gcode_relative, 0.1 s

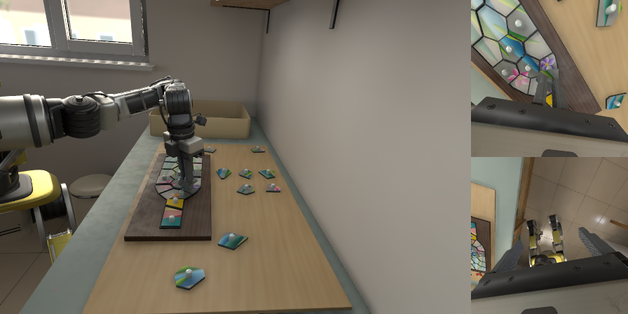R 320 -118 331, 0 0 -100, 0 -100 0, 110. L 242 431 78, -2 12 -99, 98 18 0, 11. Base. Camera 848 118 431, -72 57 -39, 60 80 7

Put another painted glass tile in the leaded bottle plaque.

T2 G91 G1 X-12.5 Y13.3 Z-0.1 A0.0 B0.2 C7.9 S0.3
